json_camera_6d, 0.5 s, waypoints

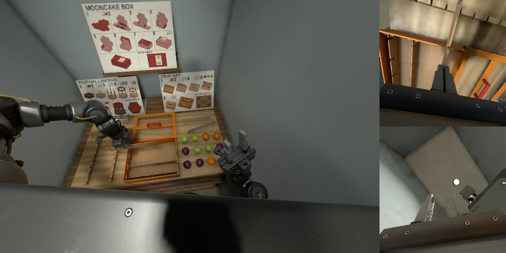R 121 36 338, -29 -68 -67, -84 51 -16, 40. L -361 108 742, 3 55 83, -13 -83 55, 2. Base. Camera 829, 0 -56 -83
{"right": {"position": [0.121, 0.036, 0.338], "rotation": [-0.453, -0.522, 0.723, -0.845, 0.510, -0.161], "gripper": 0.040}, "left": {"position": [-0.361, 0.108, 0.742], "rotation": [-0.991, 0.127, -0.046, -0.131, -0.826, 0.548], "gripper": 0.002}, "base": [0.000, 0.000, 0.000]}

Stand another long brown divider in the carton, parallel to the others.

{"right": {"position": [0.122, 0.036, 0.338], "rotation": [-0.453, -0.521, 0.723, -0.845, 0.511, -0.161], "gripper": 0.040}, "left": {"position": [-0.257, 0.124, 0.738], "rotation": [-0.990, 0.138, -0.029, -0.131, -0.824, 0.551], "gripper": 0.000}, "base": [0.000, 0.000, -0.001]}
